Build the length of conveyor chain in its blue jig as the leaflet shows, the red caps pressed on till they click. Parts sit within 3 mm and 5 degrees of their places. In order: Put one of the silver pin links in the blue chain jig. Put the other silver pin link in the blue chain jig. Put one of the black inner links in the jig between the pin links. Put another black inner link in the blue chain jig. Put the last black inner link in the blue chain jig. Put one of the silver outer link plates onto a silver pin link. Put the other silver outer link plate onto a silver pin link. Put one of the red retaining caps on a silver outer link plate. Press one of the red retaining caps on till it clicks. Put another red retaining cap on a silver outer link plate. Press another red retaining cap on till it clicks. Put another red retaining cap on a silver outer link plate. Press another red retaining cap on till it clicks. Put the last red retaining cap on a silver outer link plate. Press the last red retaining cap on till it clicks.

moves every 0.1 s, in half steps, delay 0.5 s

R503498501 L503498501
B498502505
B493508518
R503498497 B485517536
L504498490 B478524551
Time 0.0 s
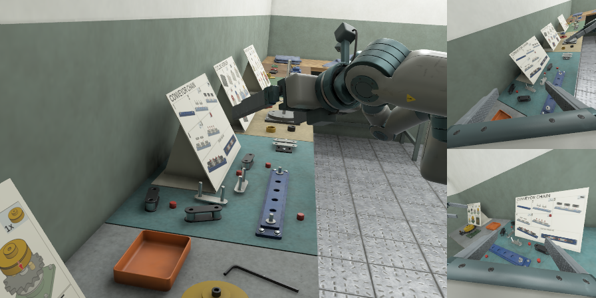C519 R563561566417535456471540587128e664599632 L523547439456544578590513543128e619522334

B474528561
B472529565
B473528564
B476525556
B482519544
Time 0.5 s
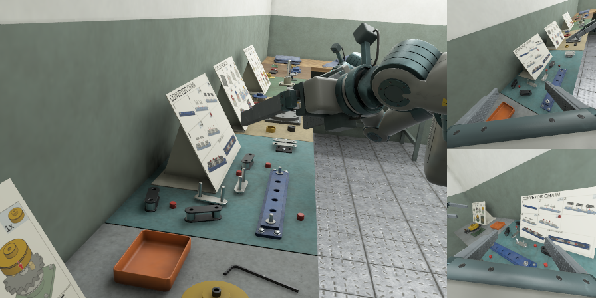C519 R557561549422535448463541583128e652598624 L530547419449545574585513551128e636521322

B489512528
hold
hold
hold
hold
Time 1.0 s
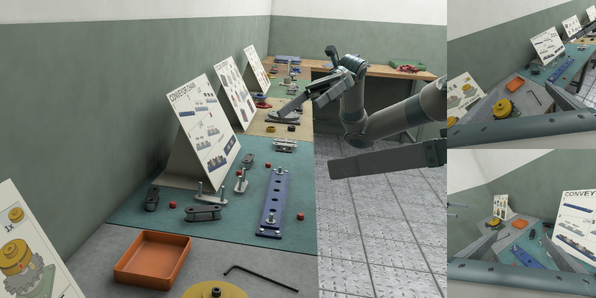C519 R551560505434535433446540574128e627599600 L552547372434544562572512568128e675521302

hold
hold
hold
hold
R496502500504498500460
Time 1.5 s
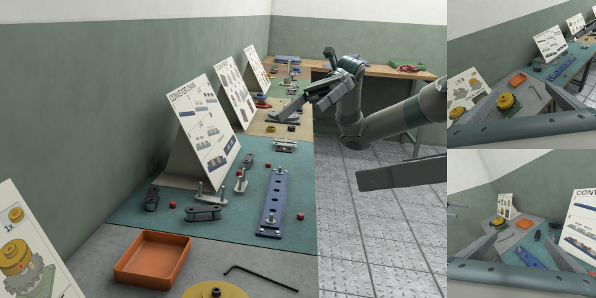C519 R550561503436535432445540573128e625599598 L554547370434544560571512569128e679521301

R488506497508496497460
R473512494514492497460
R459520492520488494460
R443530489527484491460
R432536486533482491475
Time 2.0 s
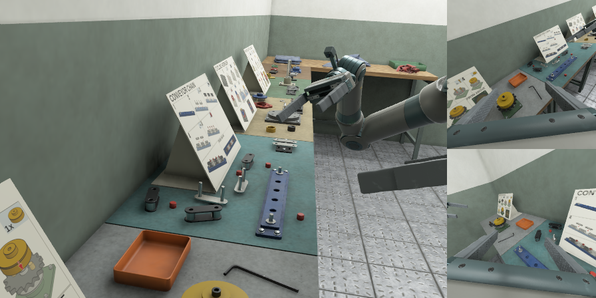C519 R551561502436535432444540573128e625599598 L554547370433544560571512569128e679521301

R424542485537480489500
R424544483537480489500
R424548485537480489500
R424550485537480491500
R426554487537480491500
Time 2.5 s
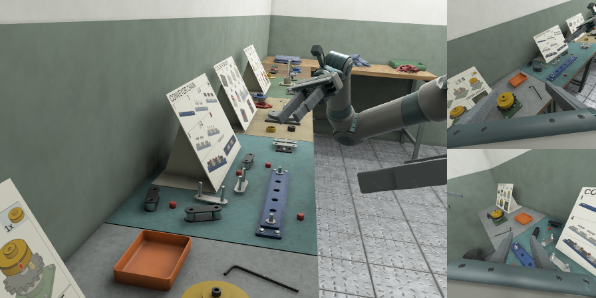C519 R542565500443546432440533573033e617594596 L554547370433544560571512569128e679521301

R430556486539480490500
R435560488539480488500
R441562489539480490500
R447566491537480491500
R455568492535480491500
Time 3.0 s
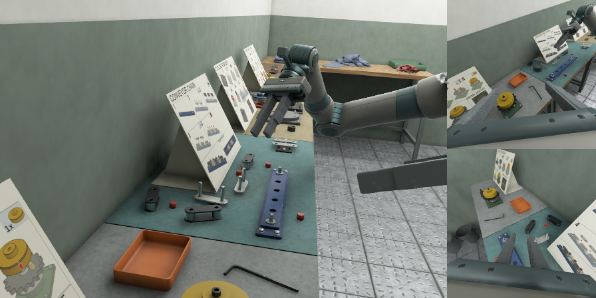C519 R526575497458568440431519570032e598584588 L554547369433544560571512569128e679521301

R465566495533482491500
R476560496530484493500
R484556497522490496500
R490552499512494497500
R496542500
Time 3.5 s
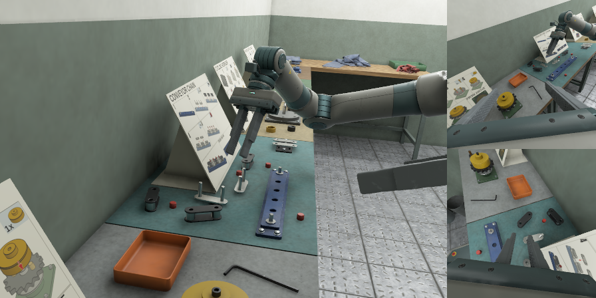C519 R512589494472586456422506562032e583575576 L554547369433544560571512569128e679521301

R498530502
R502516502
hold
R502500502
hold
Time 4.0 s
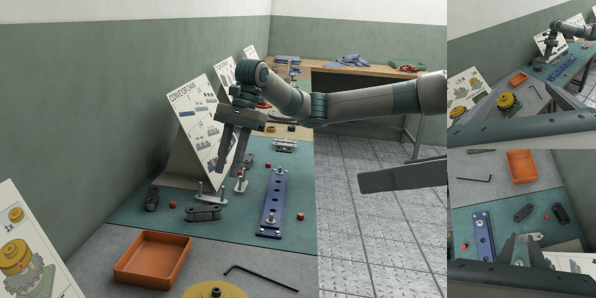C519 R507602493480593469416500555032e577573567 L554547369433544560571512569128e680521301

hold
hold
hold
R504496502
hold
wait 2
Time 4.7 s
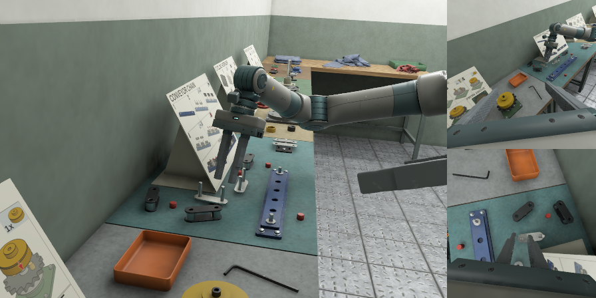C519 R507605493480593469416500555032e577574567 L554547369433544560571512569128e680522301

R498502502
R492510503
R494528503500502500500
R496544502
R500552502
R502548502
R502538502
R502524502
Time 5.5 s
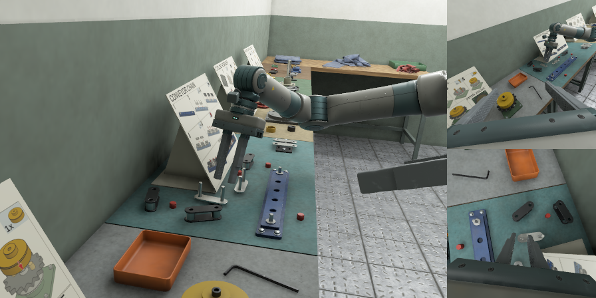C519 R506606493480593469416500555032e577575567 L554547369433544560571512569128e679522301

R502514500
hold
hold
hold
R502496502500500500468
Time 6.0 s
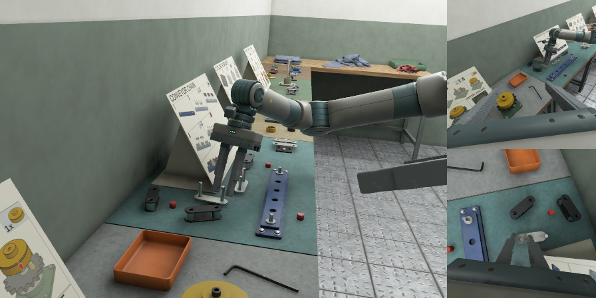C519 R505615493480593470417500555032e579579567 L554547370433544560571512569128e679521301

hold
hold
R502498502
R502496502
R502486502
